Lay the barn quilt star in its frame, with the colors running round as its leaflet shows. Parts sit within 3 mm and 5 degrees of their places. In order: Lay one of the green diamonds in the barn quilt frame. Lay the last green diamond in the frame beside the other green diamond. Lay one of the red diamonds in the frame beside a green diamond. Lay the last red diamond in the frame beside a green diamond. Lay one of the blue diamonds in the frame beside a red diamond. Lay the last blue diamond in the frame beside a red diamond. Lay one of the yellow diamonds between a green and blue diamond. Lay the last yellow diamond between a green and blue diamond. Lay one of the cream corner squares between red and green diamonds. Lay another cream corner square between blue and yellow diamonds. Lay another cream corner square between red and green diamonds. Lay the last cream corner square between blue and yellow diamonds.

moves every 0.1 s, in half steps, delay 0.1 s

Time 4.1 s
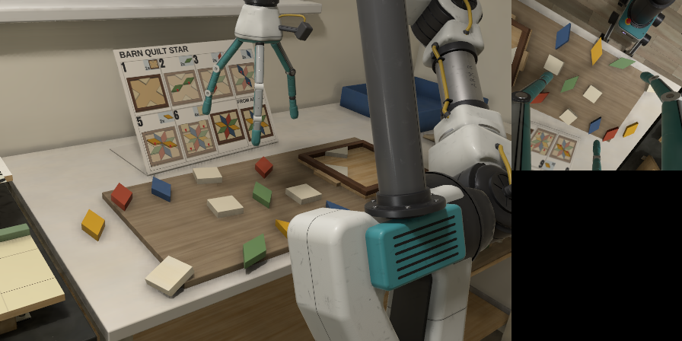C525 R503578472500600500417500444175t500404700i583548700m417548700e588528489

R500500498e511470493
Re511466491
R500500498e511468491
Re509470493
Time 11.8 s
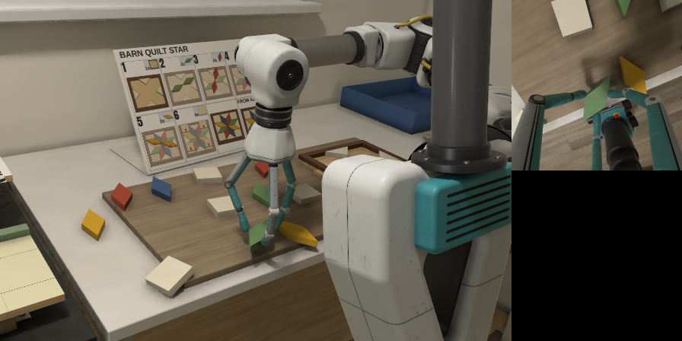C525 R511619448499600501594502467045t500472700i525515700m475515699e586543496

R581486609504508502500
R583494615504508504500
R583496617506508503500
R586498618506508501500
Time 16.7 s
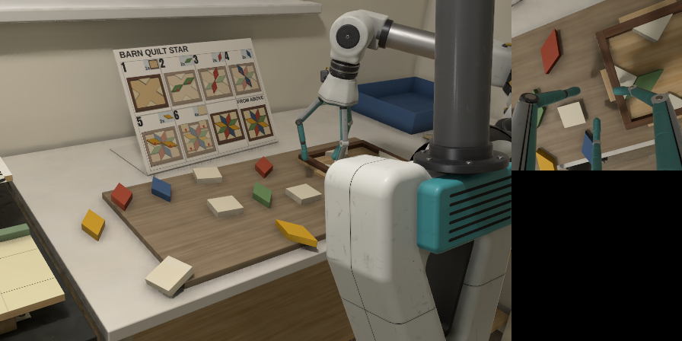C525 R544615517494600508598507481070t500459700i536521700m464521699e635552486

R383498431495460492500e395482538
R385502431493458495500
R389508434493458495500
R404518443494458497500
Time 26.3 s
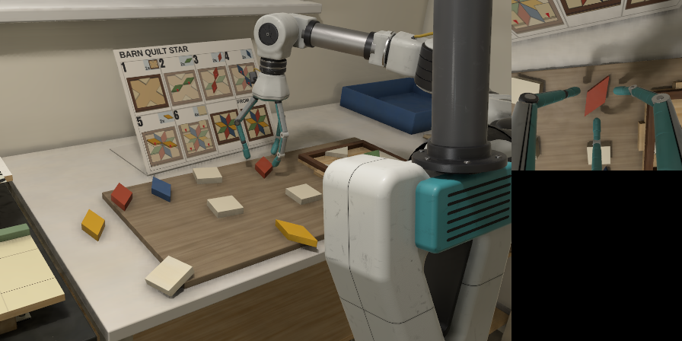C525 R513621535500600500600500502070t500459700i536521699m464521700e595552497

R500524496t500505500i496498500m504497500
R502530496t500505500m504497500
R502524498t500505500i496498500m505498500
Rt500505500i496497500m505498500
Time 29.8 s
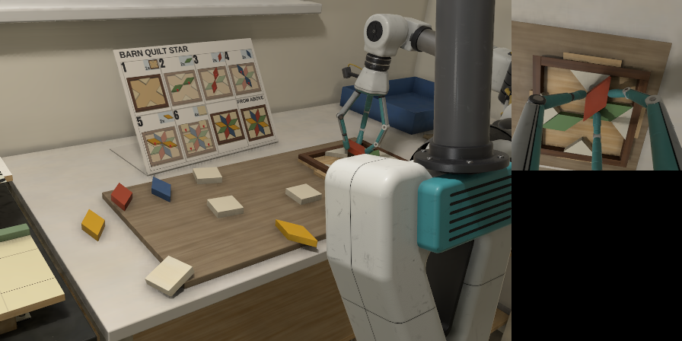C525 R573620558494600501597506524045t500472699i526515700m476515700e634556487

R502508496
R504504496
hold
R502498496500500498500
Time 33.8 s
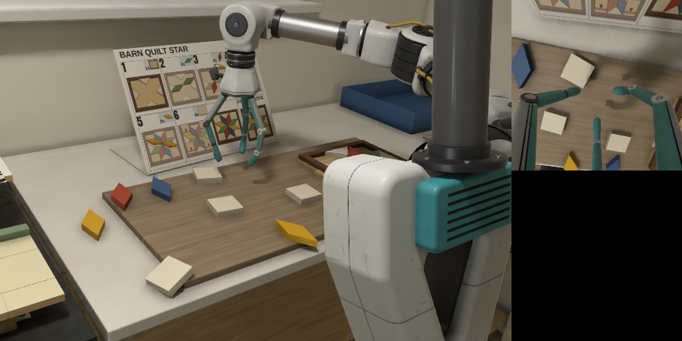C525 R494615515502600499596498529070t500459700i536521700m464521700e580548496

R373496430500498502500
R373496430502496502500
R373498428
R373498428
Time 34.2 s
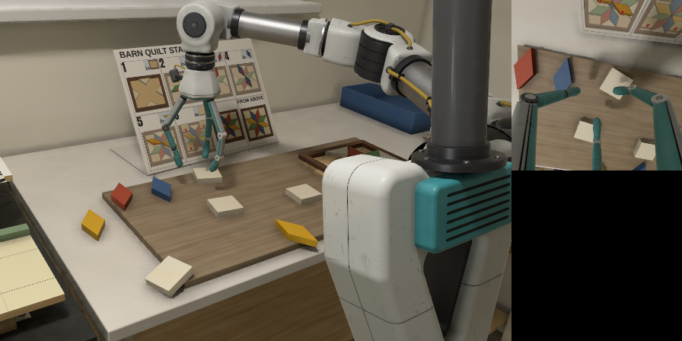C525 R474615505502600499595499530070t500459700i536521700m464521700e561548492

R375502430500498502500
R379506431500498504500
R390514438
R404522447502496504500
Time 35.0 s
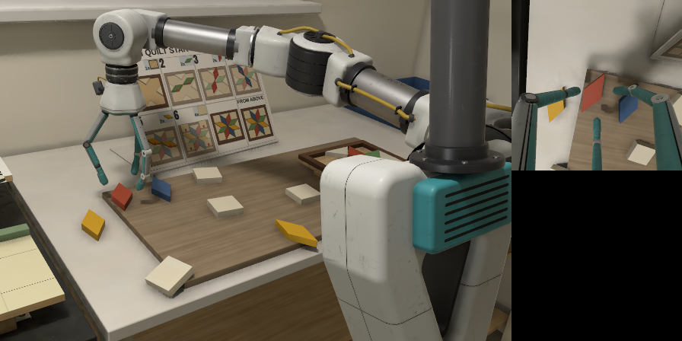C525 R441620487500600500594500533070t500459700i536521700m464521700e529551476

hold
hold
hold
hold
hold
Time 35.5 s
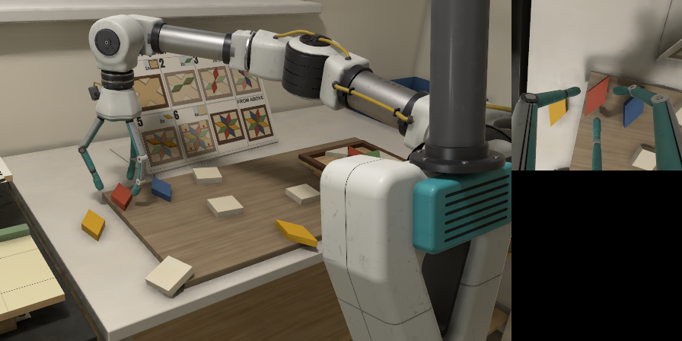C525 R439621486500600500594500533070t500459700i536521700m464521700e529552475

hold
R502500498
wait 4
R502512496t500505500i495498500m505497500
R502524496
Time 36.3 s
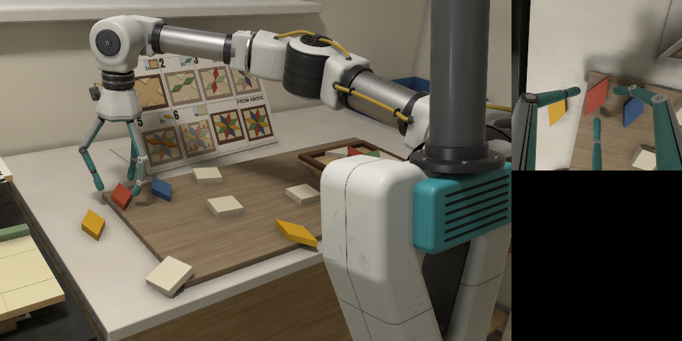C525 R439622486500600500594500533070t500459700i536521700m464521700e529553475

R502530496t500505500i495497500m505497500
R500524498t500505500i496497500m505497500
Rt500506500i496497500m505497500
Rt500506500i495497500m505497500
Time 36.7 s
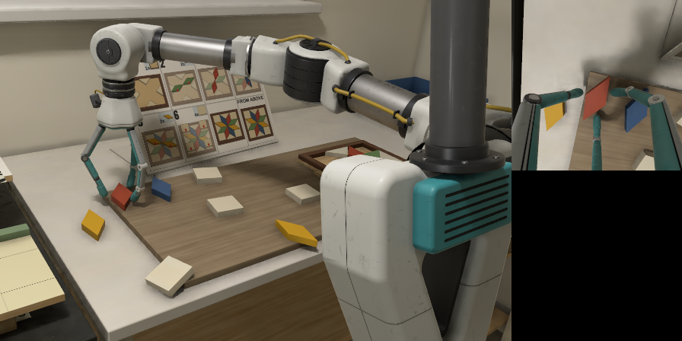C525 R440626486500600500594500533056t500465700i530517700m471518700e529555476

Rt500506500i495497500m505496500
Rt500506500i495497500m505496500
Rt500502499i498499499m503498499
Rt500503499i496498499m505497498
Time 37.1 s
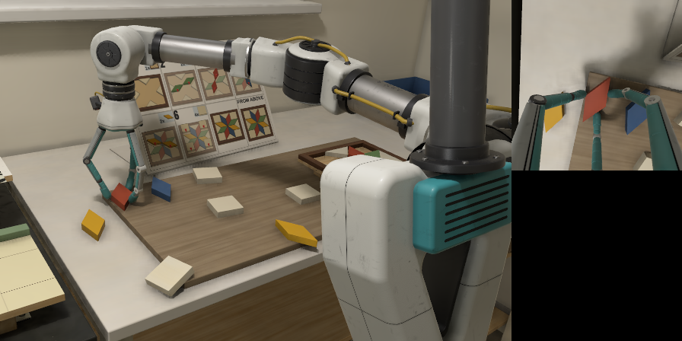C525 R439626486500600500594500533045t500471700i525515700m475515701e529555476

hold
Ri497497499m503497499
R504488498i498497499
R508472499
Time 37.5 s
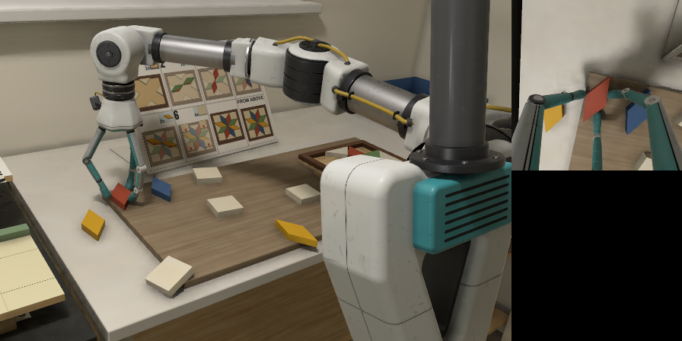C525 R439627486500600500594500533044t500471700i524514699m476515700e529555476

R522456504
R545446510500502498500
R574452519
R603462530t500504499m502496499e594474557
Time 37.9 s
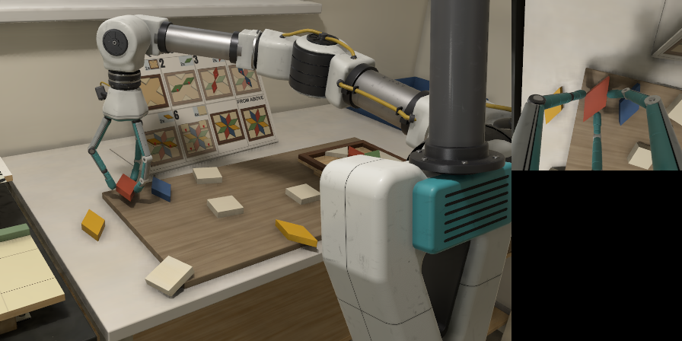C525 R444620487500600500595500532044t500471700i524514699m476515700e532552478

R622476539500502498500
R637486541
R641492541498504496500
R643496541
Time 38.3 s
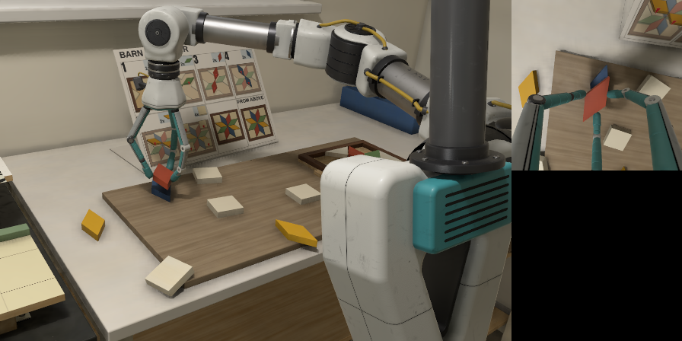C525 R463617494500600500595500532044t500471700i524514699m476514700e549548488

R645498542498504496500
R645498542
R645498542500504496500i499498500
R643498543
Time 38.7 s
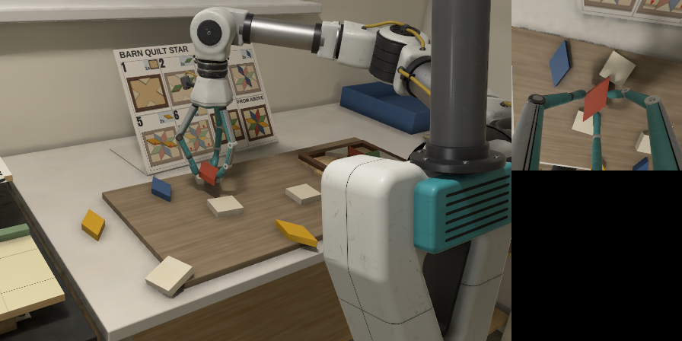C525 R486617501501600500595499530044t500471700i524514699m476514700e571548495

R643498543500504496500e627500506
R643498543e627502500
R643496543500502496500
R643498543500502496500
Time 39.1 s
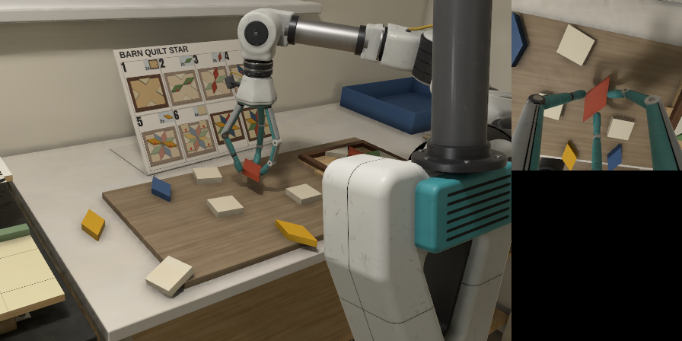C525 R506617508502600500596498528044t500471700i525514700m476514700e593548497

R643498543500504496500
R645496542
R645496540500504496500
R643496543
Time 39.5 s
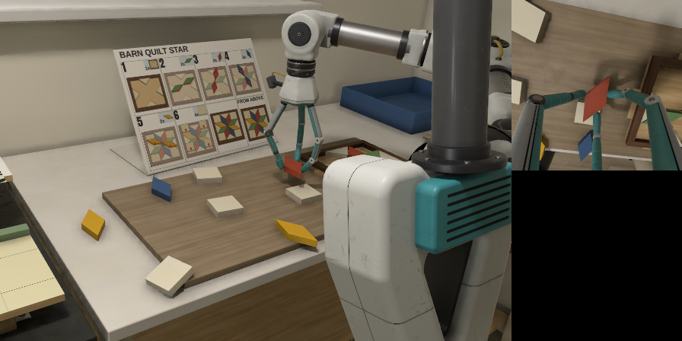C525 R532617516504600500596497526044t500471700i525514700m476514700e613550494

R643498543500502496500e601512462
R643496543500502496500e596512459
R641498541500502496500e594514455
R638502539500504496500e584516456
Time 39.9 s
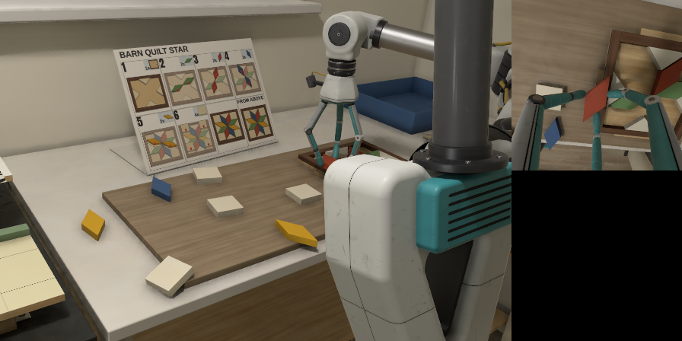C525 R555617524505600499597495525044t500471700i525514700m476514700e631552489

R626506536
R608510532
R581512522500502498500
R552512515
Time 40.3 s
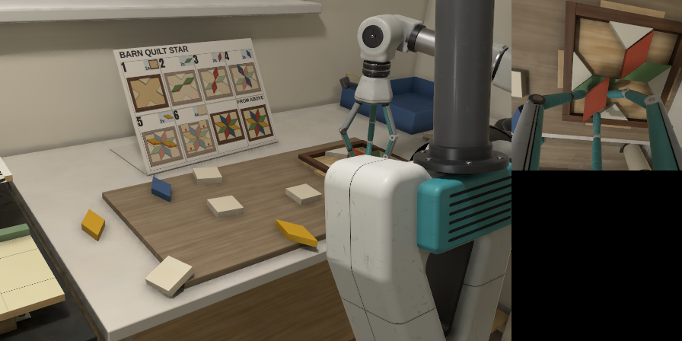C525 R575618530506600499597494524044t500471700i525514700m476514700e643555482

R527510507502502498500
R510504501
hold
hold
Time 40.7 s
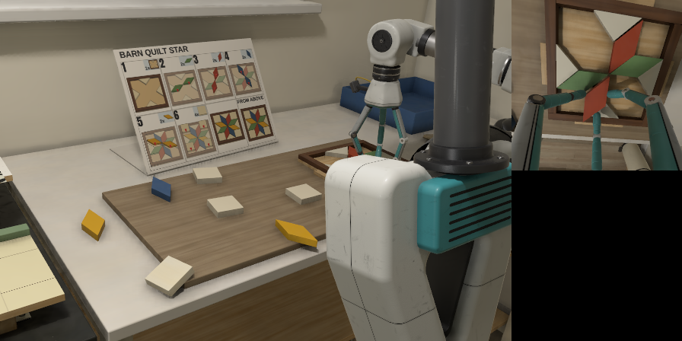C525 R580620532507600499597494523044t500471700i525514700m476514700e647556480

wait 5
R500502498
R500508498500502502500
R498508498
hold
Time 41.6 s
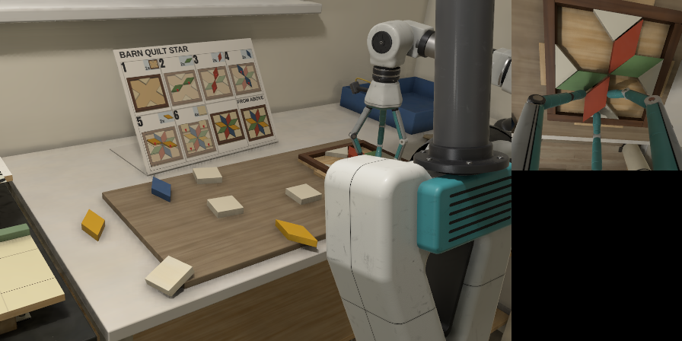C525 R580621532507600499597494522044t500471700i525514700m476514700e647557479

R496500496502500502500
R496498496502500504500
R502500496503500512500
R506502495504500520500
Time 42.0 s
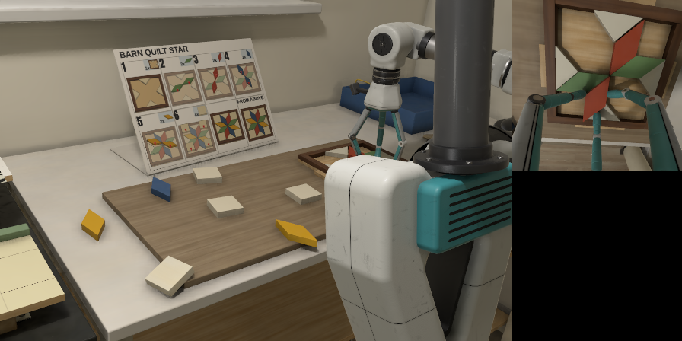C525 R579621532505600500597495522044t500471700i525514700m476514700e647557479

R508502495
R506500495501500512500
hold
hold
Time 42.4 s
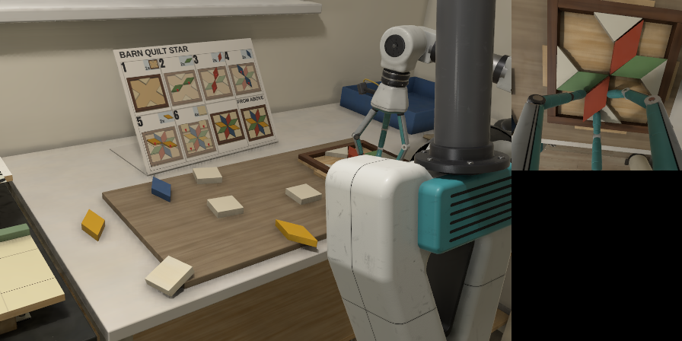C525 R580622532497600501598503522044t500471700i525514700m476514700e652559476

hold
Rt500503499m501498499
R498498498t500501500i500499500m500499500
Rt500499500i501500500m499500500
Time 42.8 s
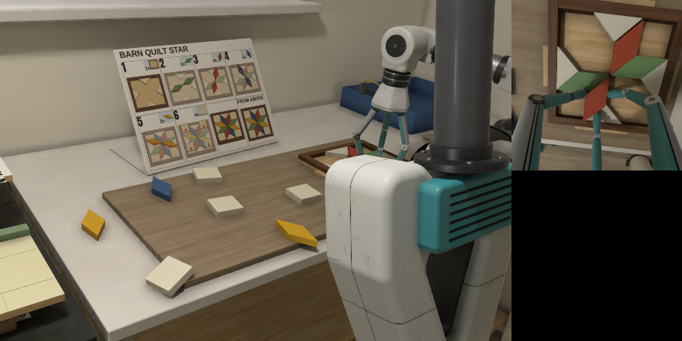C525 R580622532496600501598504522044t500471700i525514700m476514699e652559475

Rt500499500i501501500m499501500
R500498498t500498500i502501500m498501500
R500496496t500498500i503501500m498501500
R497484494t500495500i505503500m495503500
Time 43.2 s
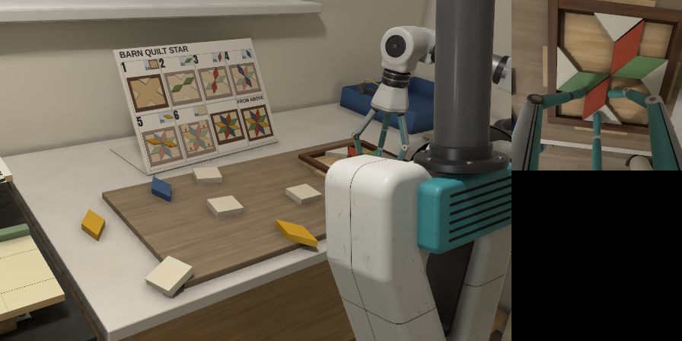C525 R580622532496600501598504522048t500469700i526515700m474515700e652559476

R493470487500498500500t500490500i509505500m491505500
R483460469500494500500t500492500m492504500
R473458448500490498500
R459466424500488498500m498501500
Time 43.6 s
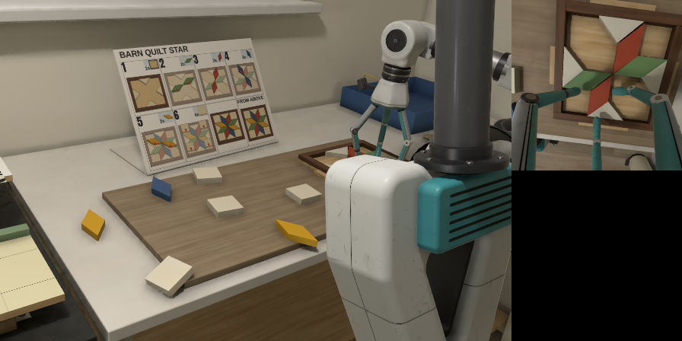C525 R578618529496600501597504524068t500459700i535520700m465520700e652558476

R447476405500486498500
R439486391500484498500
R437492384500484496500e489490509
R434496380500484496500e481490514
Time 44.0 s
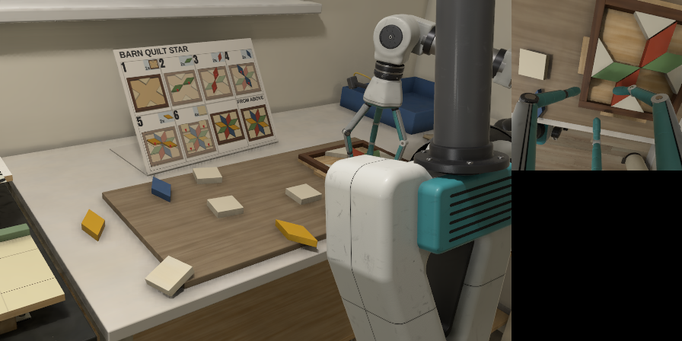C525 R571615517497600501595503530069t500459700i535520700m464521700e652558476

R432496378498484498500e474488519
R434502380498484498500e470486521
R437508386498484498500e468488523
R446518399498484498500
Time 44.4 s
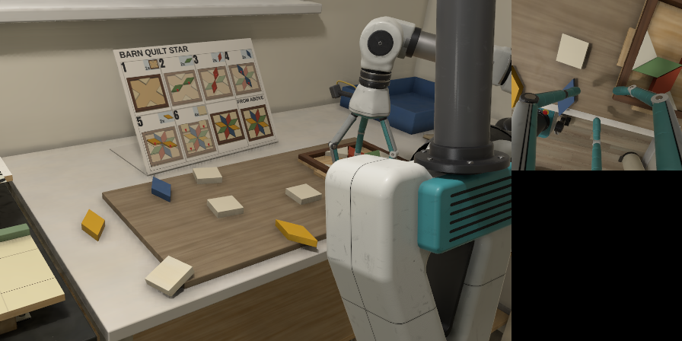C525 R560615496499600501592501539069t500459700i535520700m464521700e648555479

R456526416498484498500
R470530443498488498500
R480528464498490500500
R490518481
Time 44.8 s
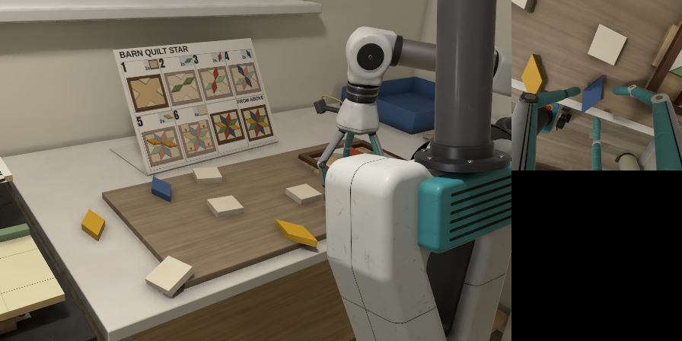C525 R553620483500600500589500547069t500459700i535520700m464521700e642554483

hold
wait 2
R500498498
hold
hold
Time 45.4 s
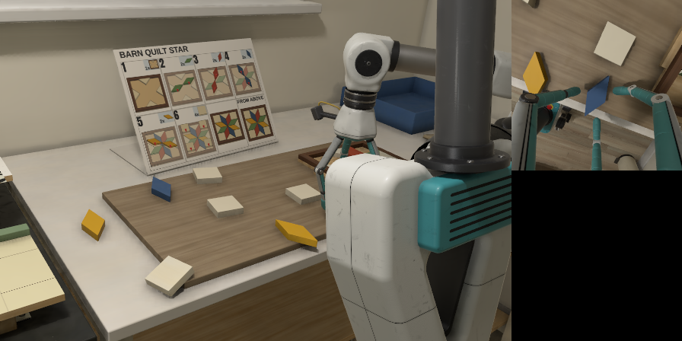C525 R552621482500600500588500548069t500459700i535520700m464521700e641555483

R500512498t500503500i497499500m502499500
R500526498t500505500i496498500m504497500
R500530498t500505500i496498500m504497500
R500524498t500505500i496497500m504497500
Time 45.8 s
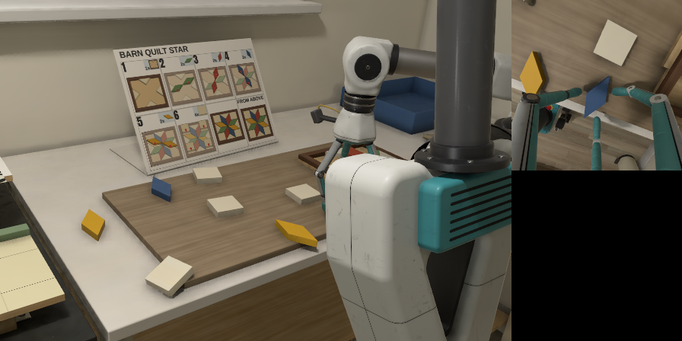C525 R552624482500600500588500548062t500463700i533519700m467519700e641555483

Rt500505500i496497500m505498500
Rt500505500i495497500m505498500
Rt500506500i495498500m505498500
Rt500506500i495498500m505497500
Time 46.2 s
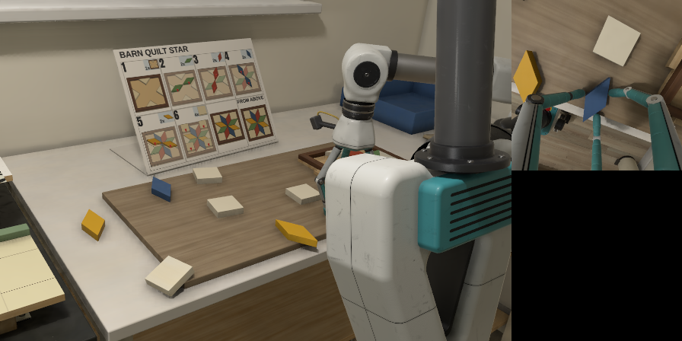C525 R553627482500600500588500548050t500469700i527515700m473516700e641556483

Rt500506500i495497500m505497500
Rt500503499i498498499m502498499
Rt500503499i497497499m504497499
hold
R500488500m503497499
R502472502500498500500
R511456515500494500500
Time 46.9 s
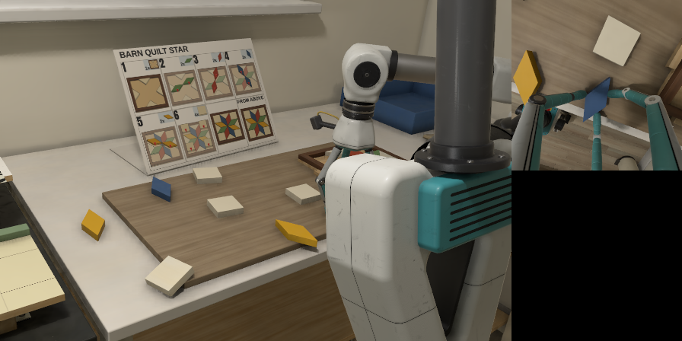C525 R553626482500600500588500548045t500472700i525515700m475515700e641556483

R523448532498488502500
R540452556496482504500
R554462579495478509500
R563474596495476509500
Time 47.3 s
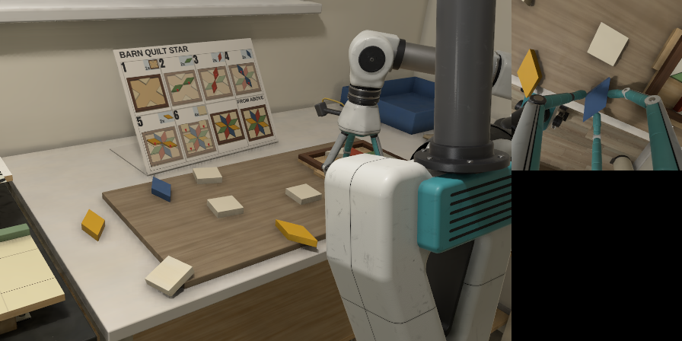C525 R555620487499600499585502553045t500472700i525515700m475515700e644556481

R570486606495476509500
R573492612497476508500
R575496613497476508500
R577498613497474508500
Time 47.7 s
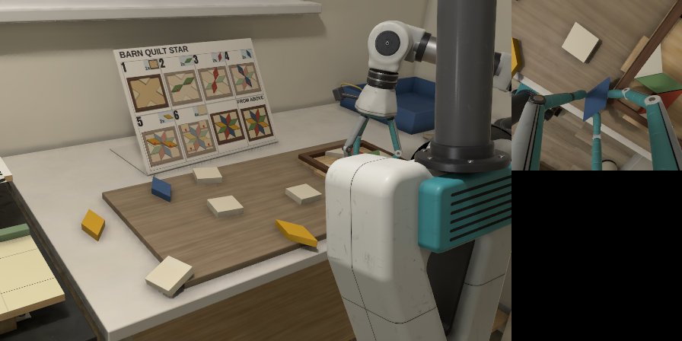C525 R565617503494600495577508563045t500472700i525515700m475515700e652558476

R575498611499474510500
R575500609499474510500e504502498
R573500608499474510500e498496502
R568504600499474510500
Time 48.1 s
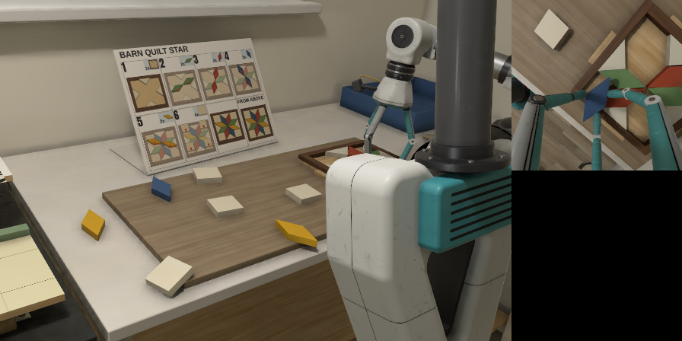C525 R577617521489599491567514573045t500472700i525515700m475515700e655560473

R556506585499476510500
R542510562501478508500
R528510540501482506500
R514508521
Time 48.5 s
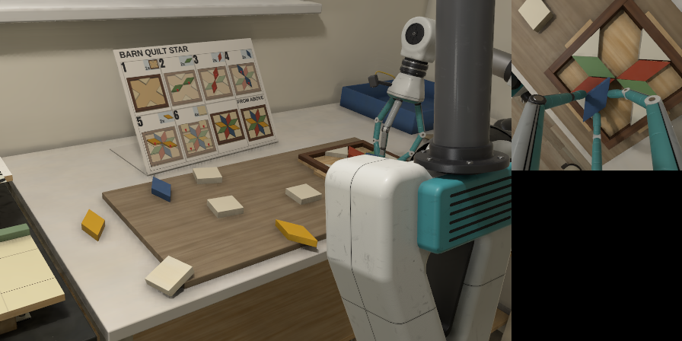C525 R587618536485598488555519581045t500472700i525515700m475515700e653559475

hold
R502500500502498502500
hold
hold
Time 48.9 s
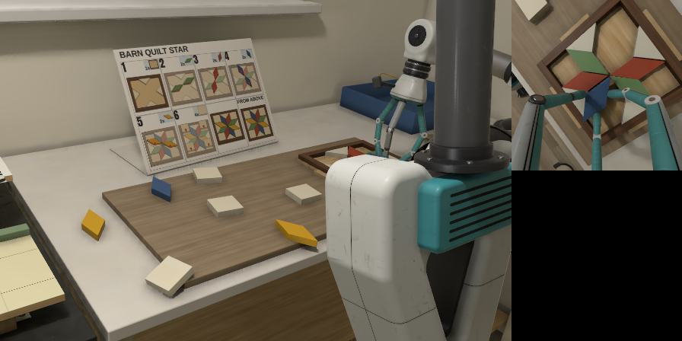C525 R588619539484598487551519584045t500472700i525515700m475515700e652559476

hold
R498504496502500500500
R498512496
R498518496502500498500
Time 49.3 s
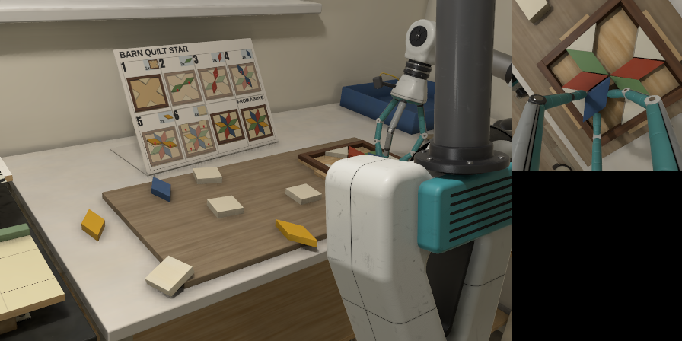C525 R588620539483598488551519584045t500472700i525515700m475515700e653559475

R498516498
R498512496
R496506496502500500500
hold
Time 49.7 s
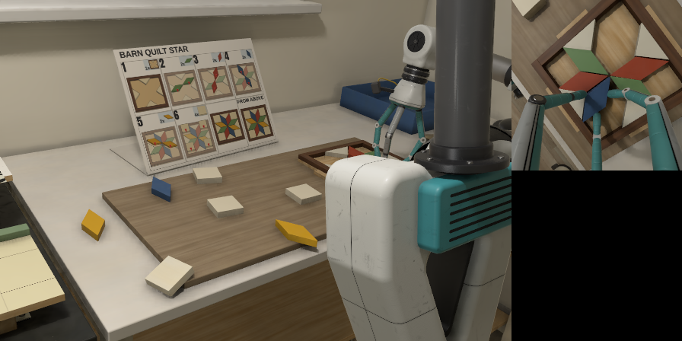C525 R588623539484598488551518584045t500472700i525515700m475515700e653560475

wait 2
R500498496i498498499m502498499
Rt500501500i499499500m501499500
Rt500499500i501500500m499500500
R500498498t500498500i501501500m499501500
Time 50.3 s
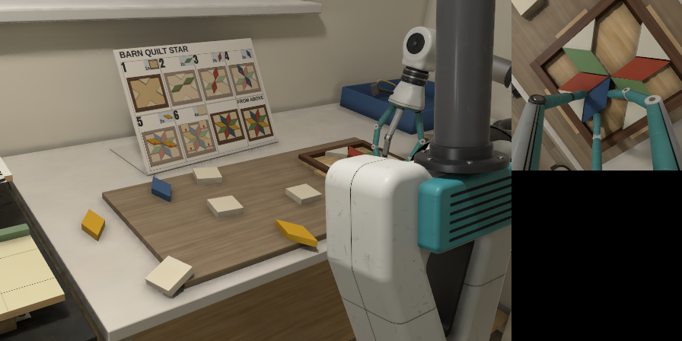C525 R588623539484598489551518584046t500471700i525515700m474515700e653560475

Rt500498500i502501500m498501500
R498494498t500498500i503501500m498501500
R493482495t500494500i505503500m495503500
R487466493500502500500t500490500i509505500m491505500
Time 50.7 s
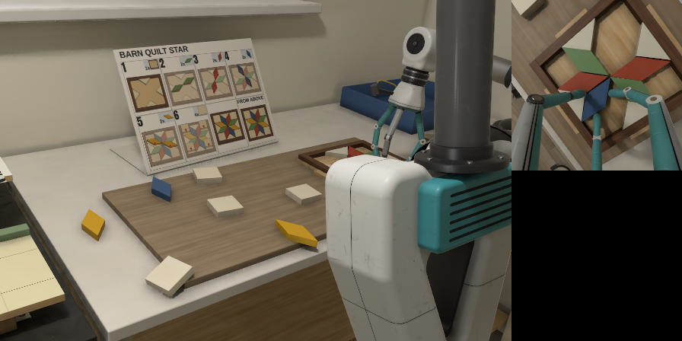C525 R588624539484598489551518584050t500469700i527516700m473516700e653560475

R464456485500506498500i507504500m493504500
R440454478500508496500m496502500
R409462469501510494500
R384472461501512494500
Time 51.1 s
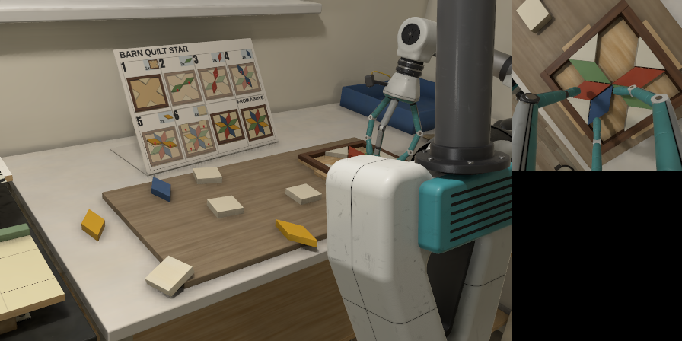C525 R582617537485598489553517583069t500459700i535521700m465521700e651559476

R367482454501514494500e440482542
R357492451501514494500e434480543
R355496452502514496500
R353496452502514496500
